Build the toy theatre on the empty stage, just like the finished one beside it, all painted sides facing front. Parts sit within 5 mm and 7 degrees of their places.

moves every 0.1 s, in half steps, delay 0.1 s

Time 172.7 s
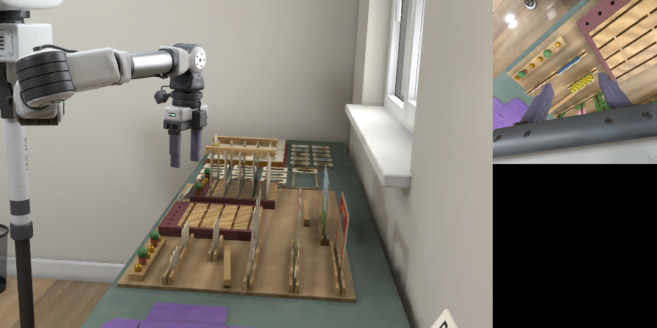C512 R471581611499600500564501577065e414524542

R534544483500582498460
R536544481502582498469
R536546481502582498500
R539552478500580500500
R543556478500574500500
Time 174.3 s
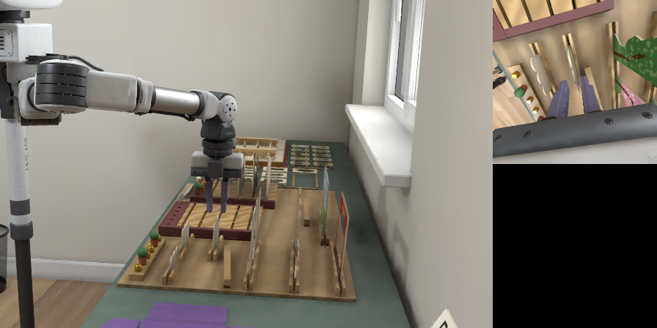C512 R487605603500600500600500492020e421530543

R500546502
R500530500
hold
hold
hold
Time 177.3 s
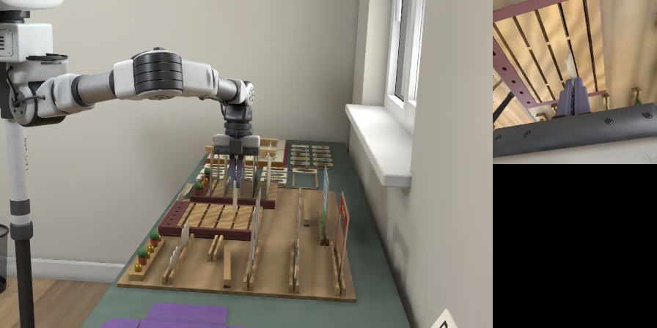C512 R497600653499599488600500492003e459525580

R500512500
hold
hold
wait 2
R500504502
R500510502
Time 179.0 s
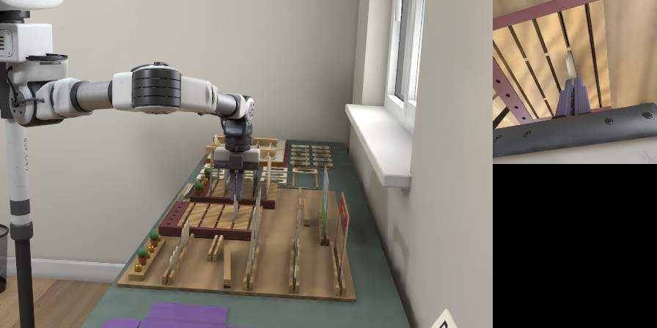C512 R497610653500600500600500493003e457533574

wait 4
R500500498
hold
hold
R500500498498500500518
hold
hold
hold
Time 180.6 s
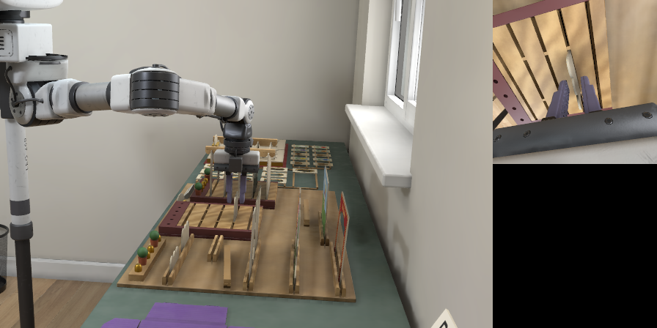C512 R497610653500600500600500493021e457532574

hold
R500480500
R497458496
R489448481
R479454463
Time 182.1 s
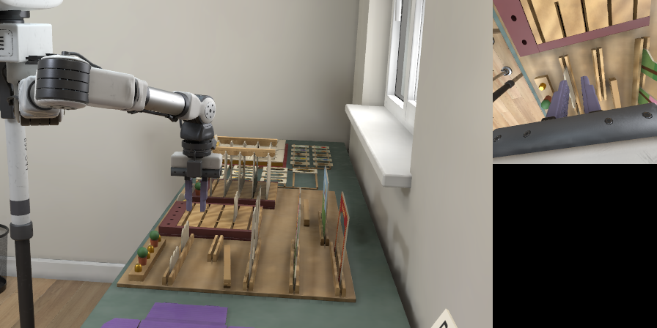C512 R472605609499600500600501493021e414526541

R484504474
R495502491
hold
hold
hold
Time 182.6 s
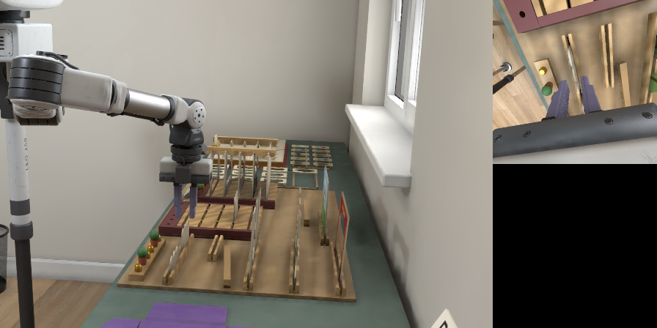C512 R469606604499600499600501493021e410526540

R500520502
R501542504
R501554504e511536494
R500548500
R498528500
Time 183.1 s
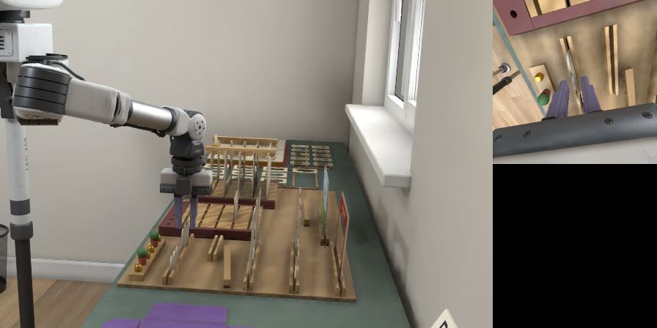C512 R469616605499600499600501493021e412532540

R498510500
R500500500
hold
hold
R500500500500500500480
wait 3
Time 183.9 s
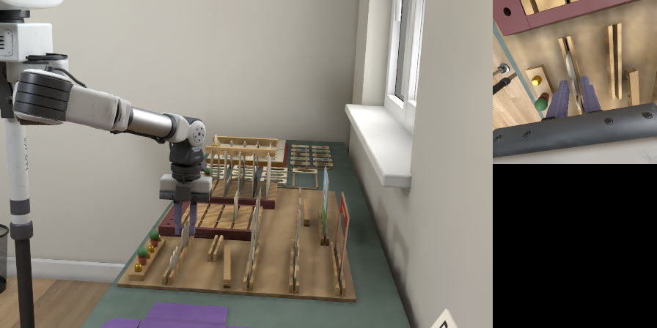C512 R469616605499600499600501493008e413532539

hold
hold
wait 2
R500480500
R501460504
R506444517
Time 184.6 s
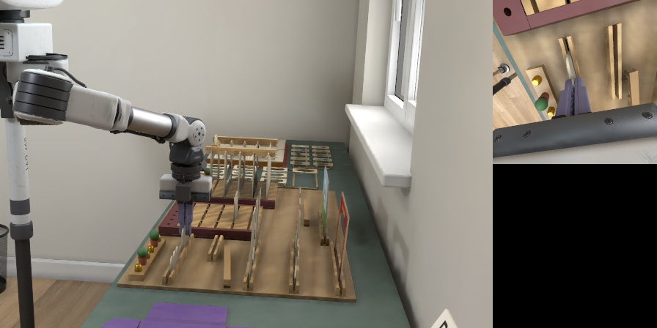C512 R469612605499600499600501493003e412530540

R513446537498500500500
R523462563496500501500
R530484587494500501500
R536496602492500501500
R539500606490500499500
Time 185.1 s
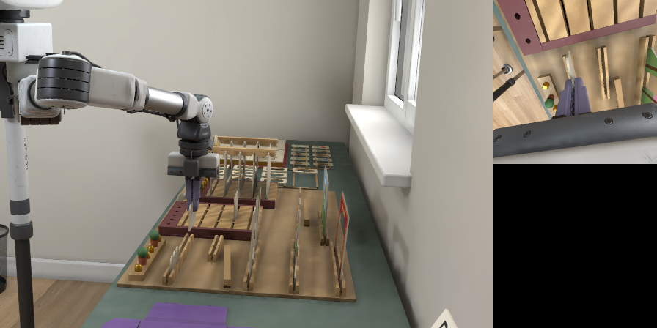C512 R475605621499600495600501493003e430525549

R539498606490500499500
R537498604492500499500
R536500600494500501500
R533500592496500501500
R527500575
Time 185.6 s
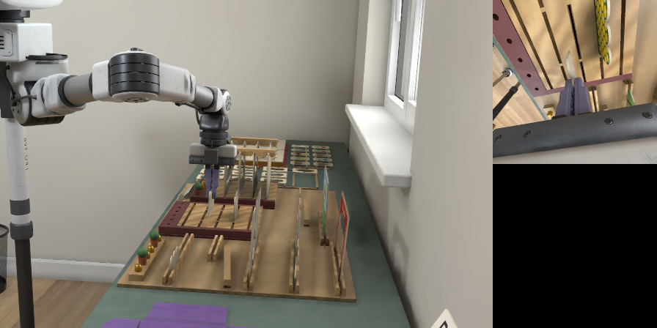C512 R485604647498599488600501493003e454525572

R517500552
R510506527
R503512510
R500512500
hold
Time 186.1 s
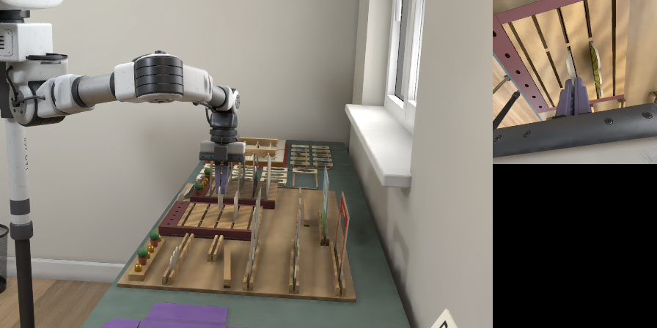C512 R487606654498599488600501493003e459527578

hold
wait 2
R500504500
R500510500
R500516500
R500518502
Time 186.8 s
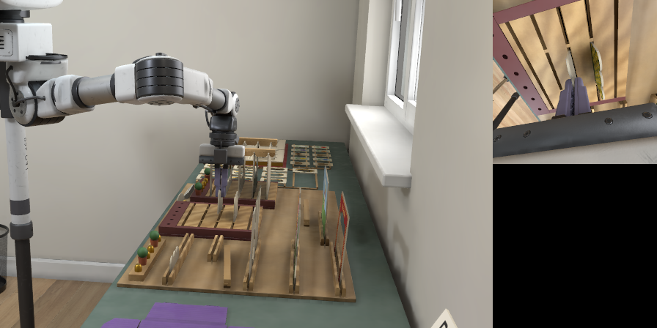C512 R487608654498599488600501493003e459527578

R501514506
R501510510
R501510504508500499500
R499516496516500498500
R499522492518500498500
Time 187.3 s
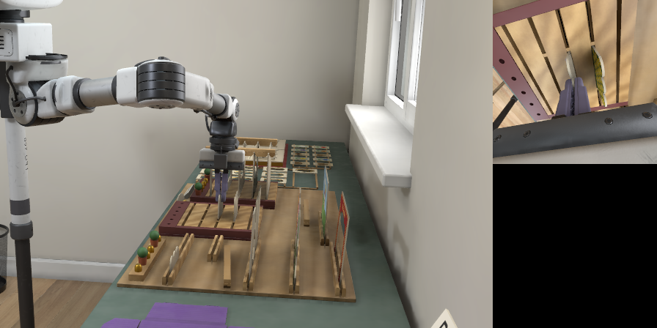C512 R487612654499600494600500493003e458530576

R499522492514500498500
R499514496
R500506498
hold
hold
hold
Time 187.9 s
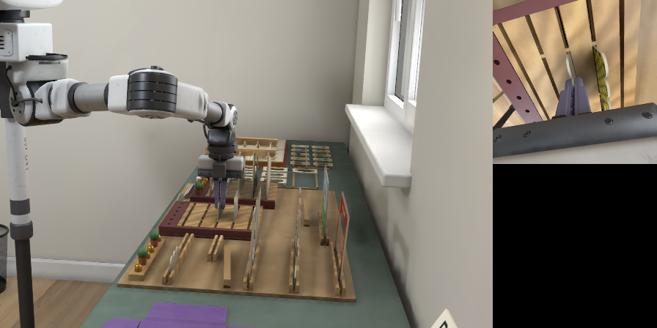C512 R487615654500600499600500493003e456533572

R500500500500500500518
hold
hold
hold
hold
hold
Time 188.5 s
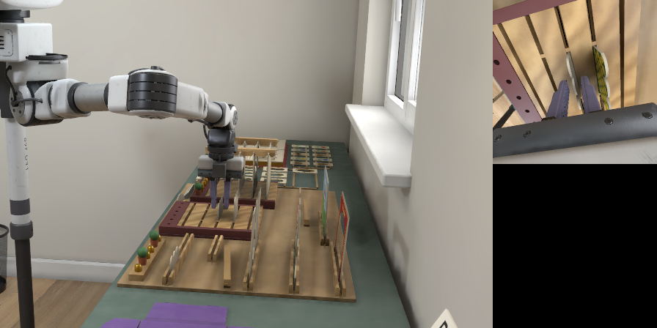C512 R487615653500600499600500493021e456533572

hold
hold
hold
hold
hold
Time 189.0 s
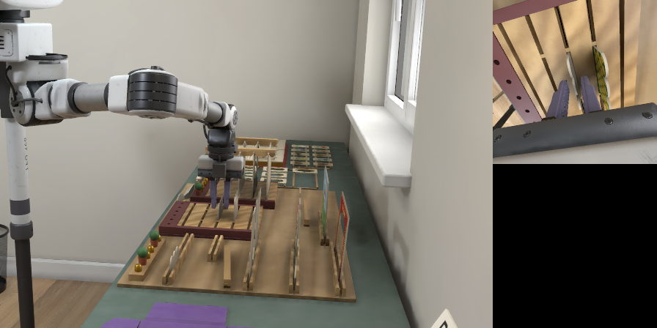C512 R487615653500600499600500493021e456533572

R500478498
R499456494
R494446475
R487456451
R480476418
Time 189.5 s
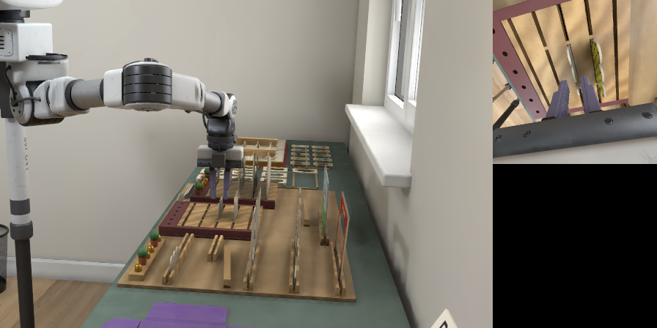C512 R486606649500600499600500493021e452528567

R475496396
R472508385
R471510381e405508425
R471508381
R471508381
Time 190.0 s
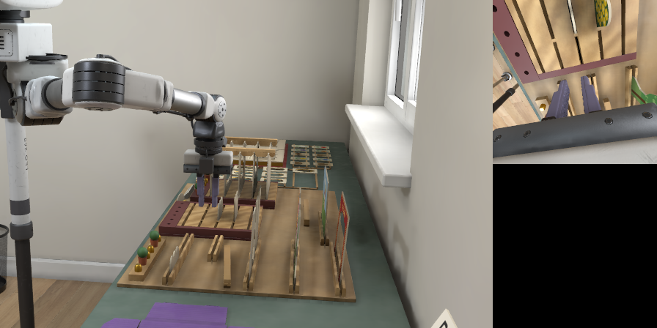C512 R478606618500600500600500493021e429528548

R471508381
R469510381498500502500
R469510383
R471508383
R474508385
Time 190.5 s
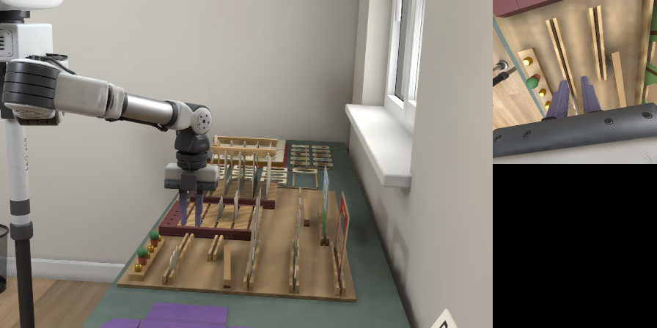C512 R471608588499600499600501493021e403528538

R475508392
R478506414
R483504440
R492502469
hold
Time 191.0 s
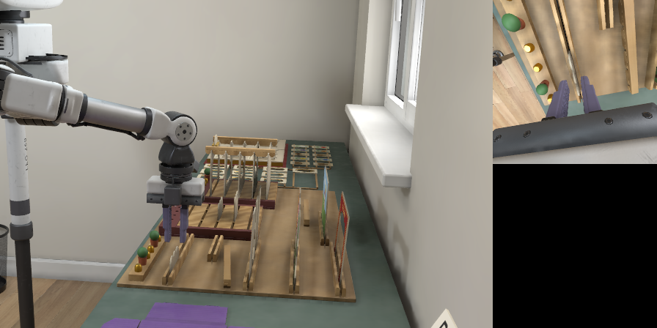C512 R467610572499600499600501493021e388529535

hold
R500500500
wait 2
R500522502
R501542506
R501552506
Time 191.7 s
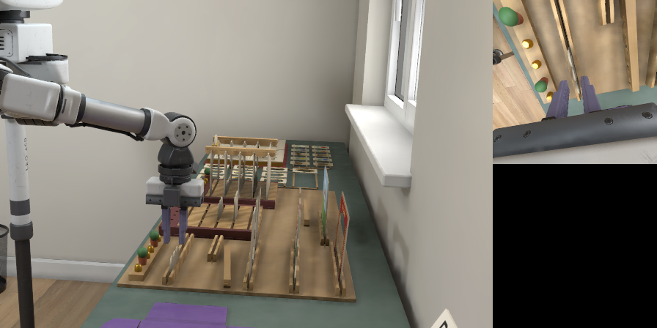C512 R467612572499600499600501493021e389531535

R500546502
R500530500
hold
hold
hold
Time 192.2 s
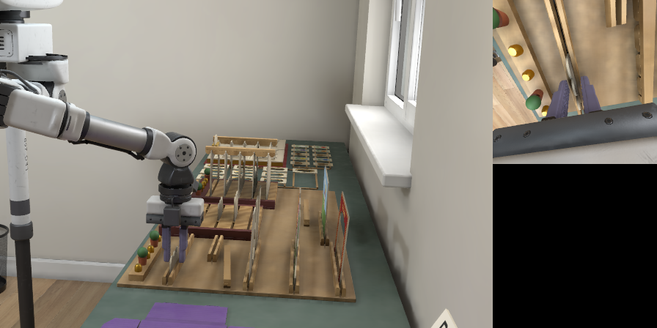C512 R467620573499600499600501493021e390534535

hold
R500500500500500500480
hold
hold
hold
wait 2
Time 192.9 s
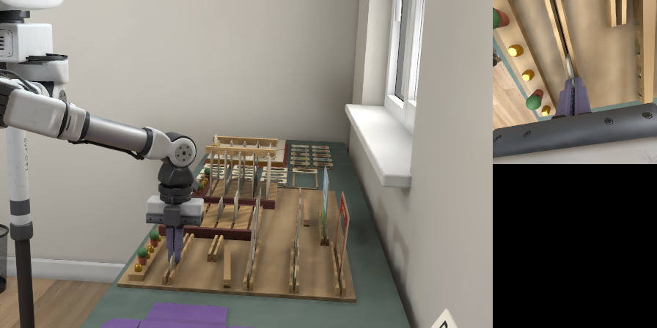C512 R467620573499600499600501493003e390534535

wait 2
R500478500
R501454504
R503440520
R504446544
R509466578498500500500
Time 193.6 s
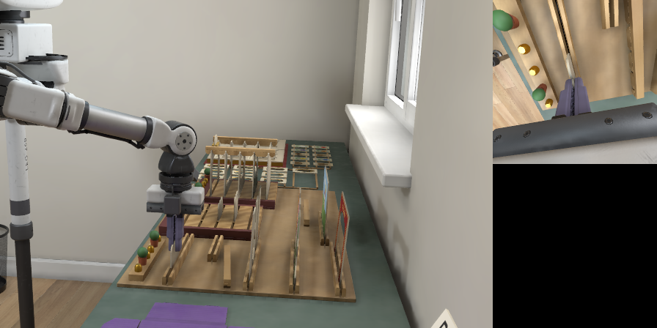C512 R467610577499600499600501492003e391528536

R512486603496500501500e574490512
R516498617494500501500e600500518
R517500621494500501500e609502525
R515500621494500501500e616496538
R515502621494500499500
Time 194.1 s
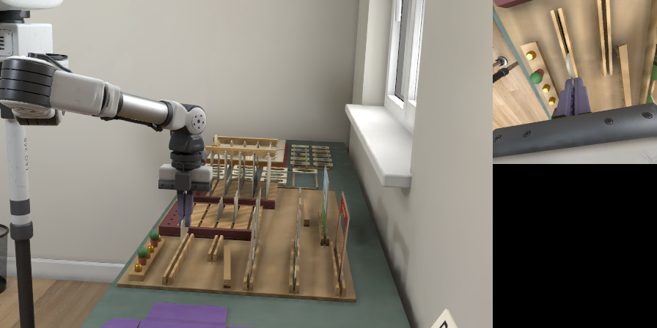C512 R471608602499600494600501492003e415527542

R515502621494500499500
R515500621496500501500
R515500619496500501500
R515500619496500501500
R514500617496500501500
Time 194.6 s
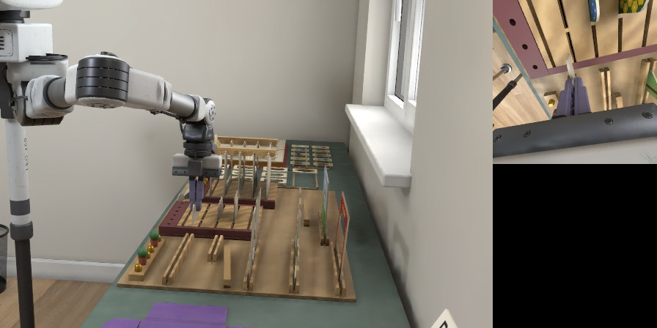C512 R474608632499599489600500492003e444526560

R513500609
R510500587
R507502562
R504508532
R502514512
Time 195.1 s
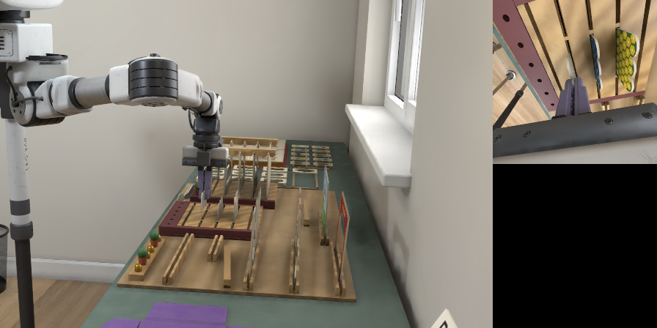C512 R477609654498599487600501492003e458528576

hold
R500504500
hold
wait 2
R500504500
R500510502500498500500
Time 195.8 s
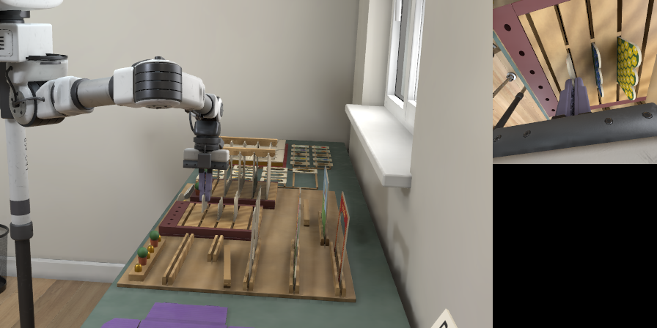C512 R477611654499599488600500492003e458529576

R500516502
R500518502
R501514506
R501508510
R501510504508500499500
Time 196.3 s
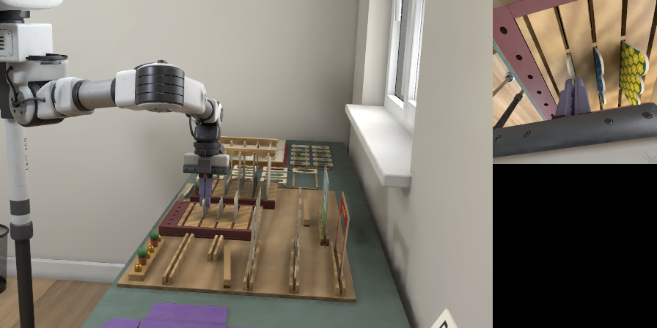C512 R477614655499599487600501493003e460531578

R500516498516500498500
R499522494518500498500
R499522494514500498500
hold
R500506498
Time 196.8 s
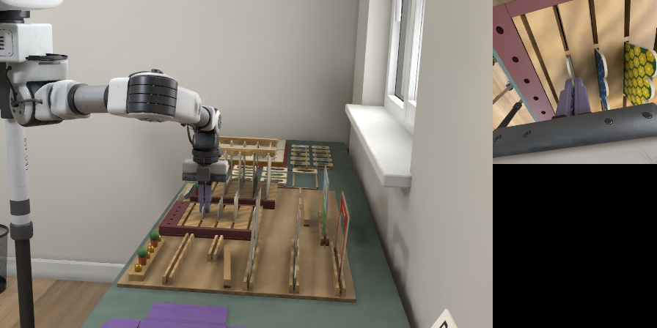C512 R477618655500600499600500493003e456535571

hold
hold
R500500500500500500518
hold
hold
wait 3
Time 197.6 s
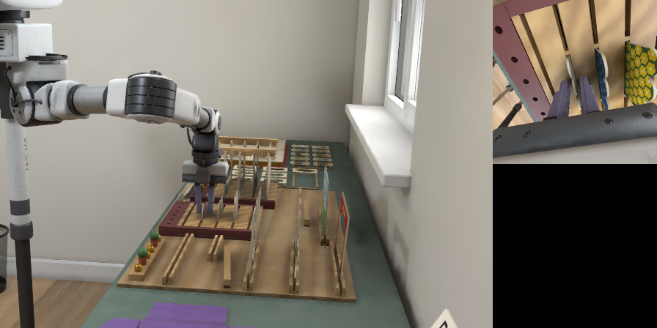C512 R477618655500600499600500493021e456535571

hold
hold
R500482500500500502518
R500462498
R496446486500500500500
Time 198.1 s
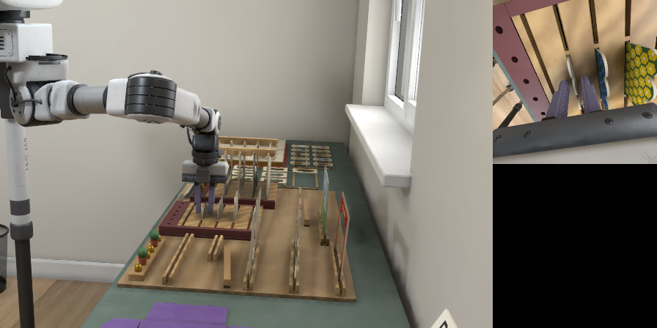C512 R477616655499600499600501493021e455534570

R488446471
R476462443
R465484420e432490431
R458498405e416498423
R458502401
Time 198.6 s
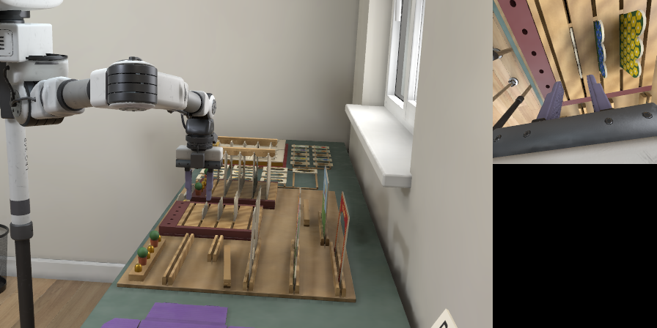C512 R470607640500600499600500493039e441529557

R458502399
R456502399
R456502399
R456502401
R458502405
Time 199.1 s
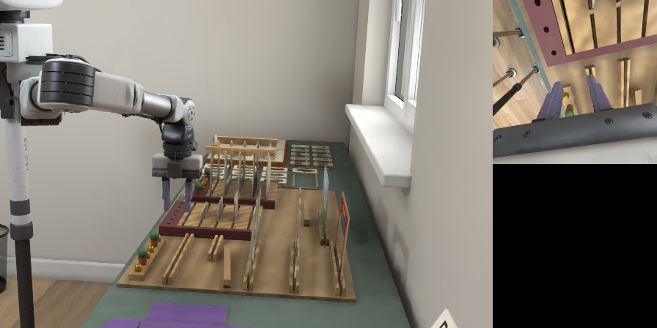C512 R460608614500600499600500493039e413527541

R461502412
R470502429
R479502450
R490502475
R497500490
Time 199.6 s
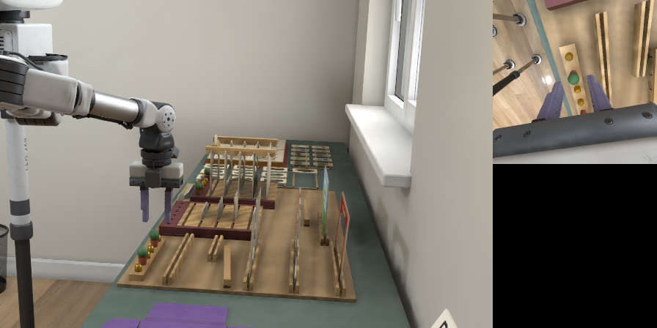C512 R453608599500600500600500493039e392526536

hold
hold
hold
R501524504
R499546504
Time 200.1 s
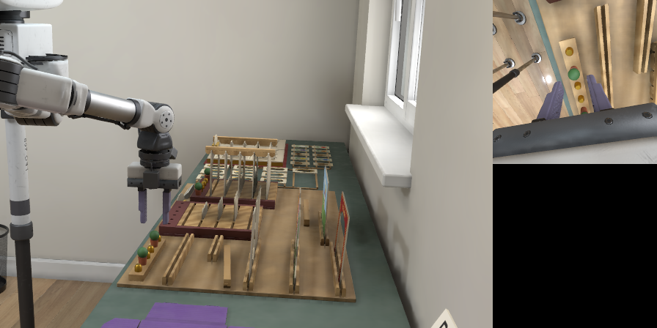C512 R453611599499600499600501493039e393527536

R499558504
R500552502
R500534500
hold
hold
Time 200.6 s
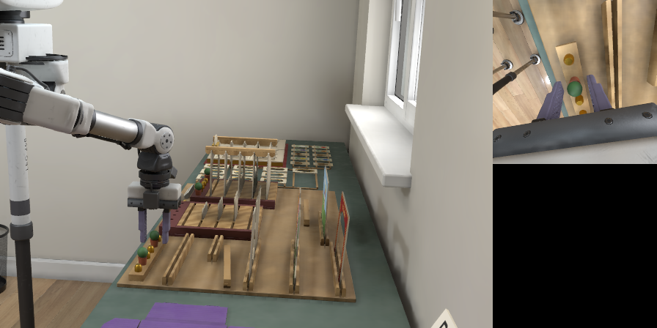C512 R453620599499600499600501493039e396532536

hold
hold
R500500500500502500462
hold
hold
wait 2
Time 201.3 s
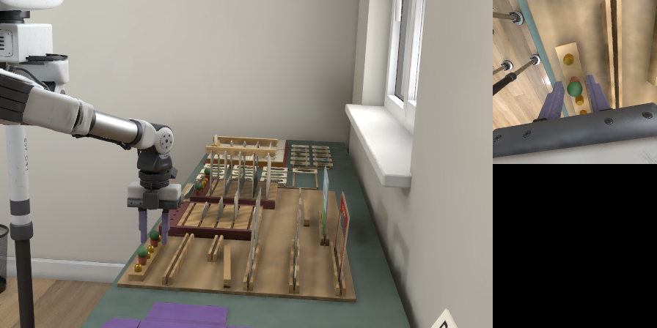C512 R453620599499600499600501492021e396532536

hold
hold
hold
R500478500
R500454502
R500438516
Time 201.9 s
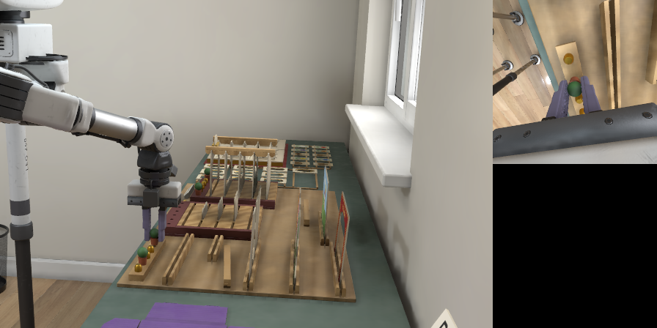C512 R453615599500600499600500492020e395530536

R503438536
R507458568
R509482596e602500524
R510500614
R511502620
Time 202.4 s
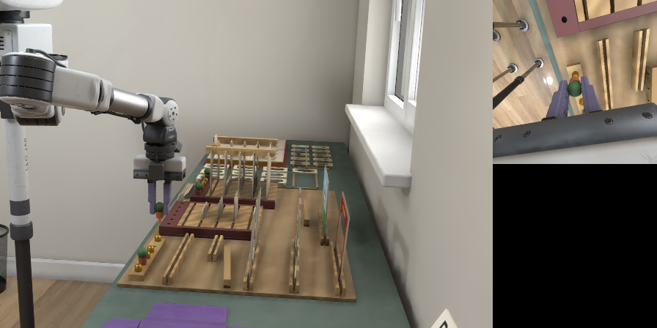C512 R454607617499600499600501492020e413526541

R513502621
R511502622
R511502620
R511502620
R513502619
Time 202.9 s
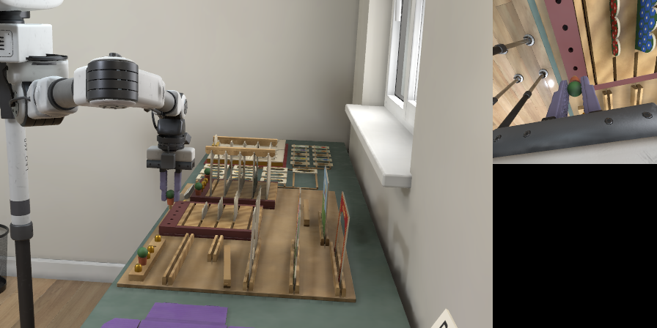C512 R457607647499600498600500492020e446527561

R511502620
R510502616
R509502608502498500500
R508500586
R507502562
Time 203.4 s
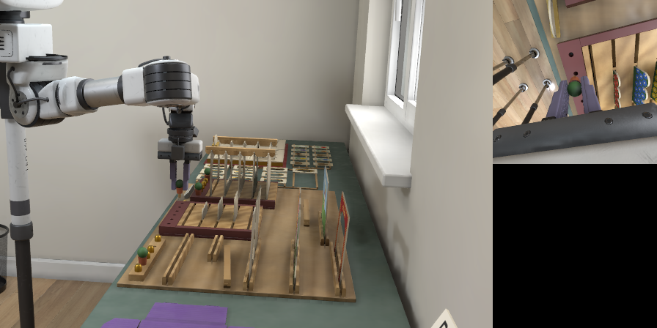C512 R460608675499600499600501493020e464529587

R504508532
R501514510
R500510500
hold
R500500500
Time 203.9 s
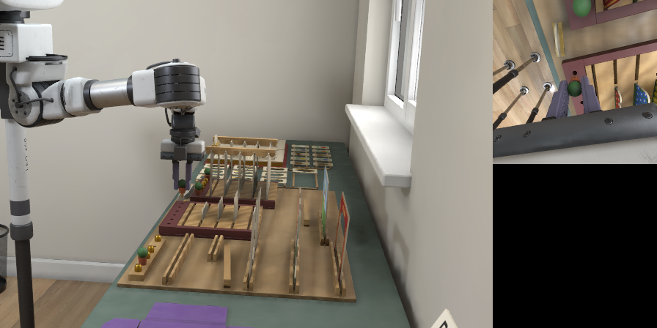C512 R460610679500600499600500493020e466531591

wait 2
R502512502
R503522506498502500500
R503522504
R500514500
R499510496
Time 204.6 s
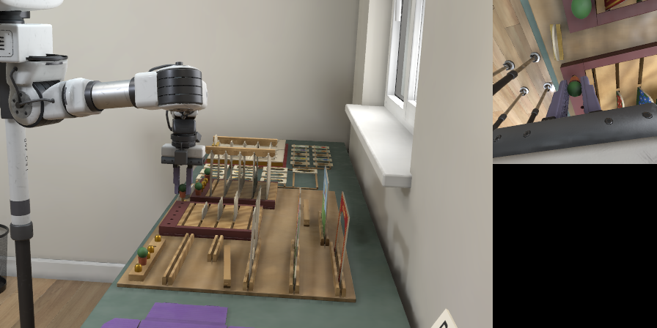C512 R460613679499600498600500492020e467532593

R497510494
R500516498
R500520500
R500516502
hold
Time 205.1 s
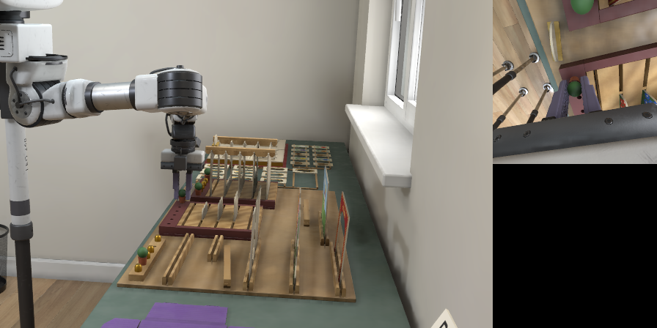C512 R460617679500600498600500492020e467534593

hold
R500502500500500500518
hold
hold
hold
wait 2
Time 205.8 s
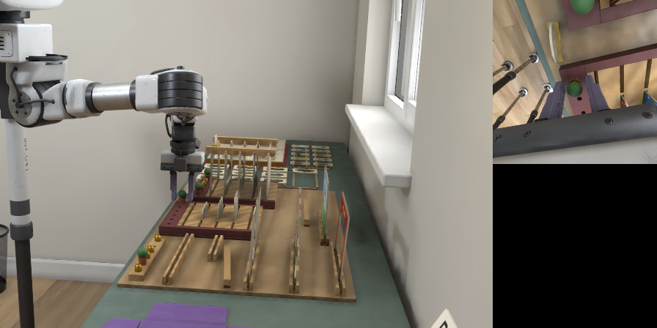C512 R460617679500600498600500492038e468534593

hold
hold
R500478500500500500489
R500456498e494486489
R499436494e490472483
R499434482
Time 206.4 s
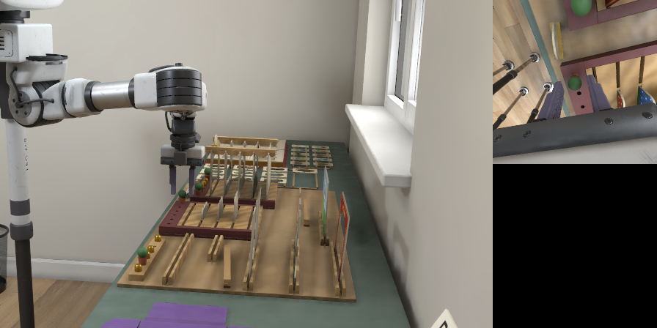C512 R460610678500600498600500492027e466532591

R498454456
R492480428
R491504404
R491514392
R490520386
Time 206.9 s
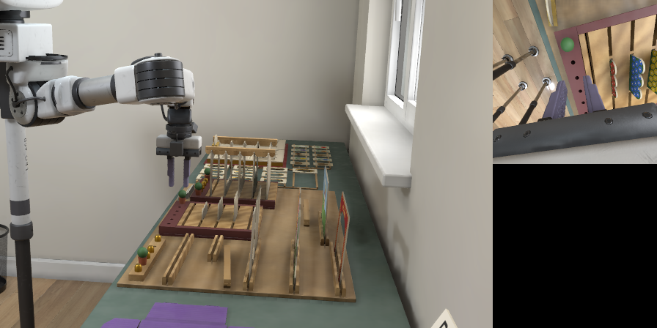C512 R459605660500600498600500492027e455527573

R488520387
R488520387
R488518387
R488518387
R488520387500500500500
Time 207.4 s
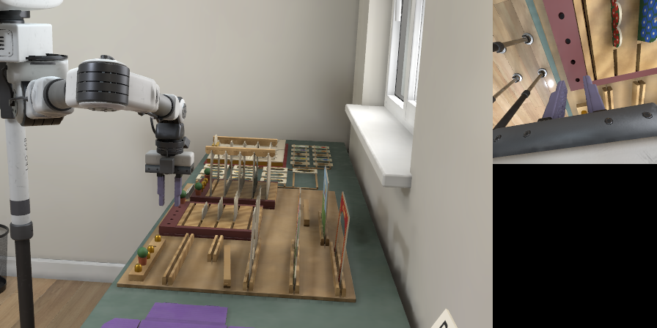C512 R456610632499600499600500492027e430528549

R491518390
R490516398e388506453
R493512420
R494510444
R498506470
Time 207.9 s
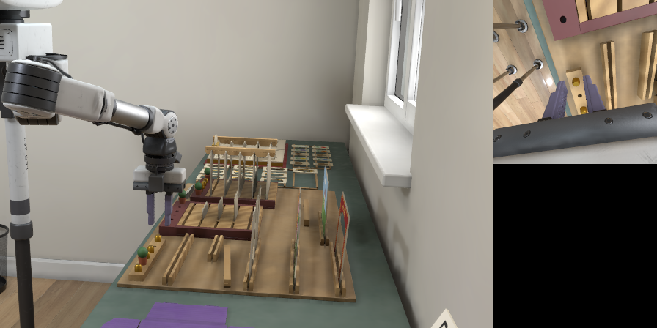C512 R453614610499600500600500492027e406528538

hold
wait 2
R500500500
hold
hold
R500516502
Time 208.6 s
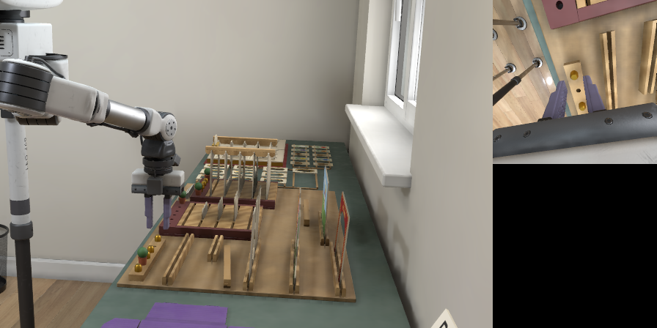C512 R453614608499600499600500492027e404528538

R499530504500498500500
R499538504
R500532500
R500520500
hold
